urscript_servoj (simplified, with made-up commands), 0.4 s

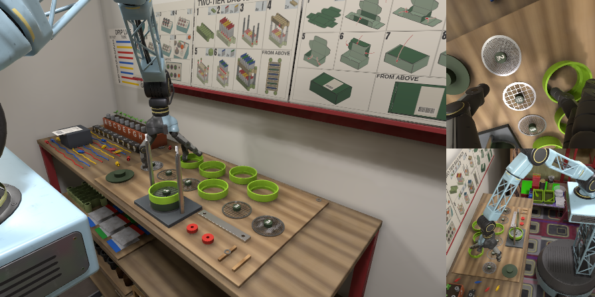R joints -28 54 9 91 -12 36 69, 664 413 837, 1 0 -100, 90 -43 1, 125, tips 0 -76 176, 30 123 159, 0 73 178, -30 125 157. Torso joints 557. Base. Camera 81 -400 1275, 69 62 -38, 66 -75 -2
servoj([-0.4962, 0.9374, 0.1515, 1.5880, -0.2151, 0.6280, 1.2105])
rq_move(45)
set_thumb([0.000, -0.076, 0.176])
set_index([0.030, 0.123, 0.159])
set_middle([0.000, 0.073, 0.178])
set_ring([-0.030, 0.125, 0.157])
set_torso([0.557])
set_base([0.000, 0.000, 0.0000])

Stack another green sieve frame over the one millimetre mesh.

servoj([-0.5012, 0.9563, 0.0792, 1.4677, -0.2106, 0.7012, 1.3612])
rq_move(44)
set_thumb([0.000, -0.077, 0.176])
set_index([0.030, 0.125, 0.157])
set_base([0.000, 0.000, -0.0002])
